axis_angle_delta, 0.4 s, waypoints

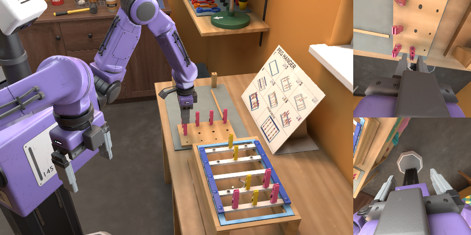R 345 -97 424, 0 0 -100, 0 -100 0, 94. L 229 507 109, 0 0 -100, 62 -79 0, 28. Base. Camera 752 -411 910, -42 68 -60, 86 51 -2

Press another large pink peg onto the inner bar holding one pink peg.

right position: 0.0 0.1 0.0
left position: 0.1 0.0 -3.2; rotation: 0.22 -0.75 0.62 0.4
base: 0.0 0.0 0.0
